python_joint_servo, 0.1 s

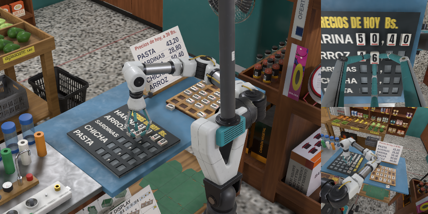R joints 91 23 -79 96 -95 99 102, 501 23 50, 0 0 -100, -87 49 0, 29, tips 0 -20 199, 18 11 199, -18 10 199. Torso joints 254. Base. Camera -830 1106 1383, 60 -56 -57, -67 -74 1
arm.servo_j([1.595, 0.393, -1.384, 1.670, -1.652, 1.730, 1.773])
arm.gripper.move(0.029)
arm.move_thumb(0.000, -0.020, 0.199)
arm.move_index(0.018, 0.011, 0.199)
arm.move_middle(-0.018, 0.010, 0.199)
torso.move(0.254)
base.move(0.000, 0.000, 0.000)

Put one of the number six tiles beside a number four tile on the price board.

arm.servo_j([1.591, 0.393, -1.383, 1.673, -1.657, 1.722, 1.787])
arm.gripper.move(0.014)
arm.move_thumb(0.000, -0.013, 0.197)
arm.move_index(0.007, 0.003, 0.195)
arm.move_middle(-0.010, 0.007, 0.197)
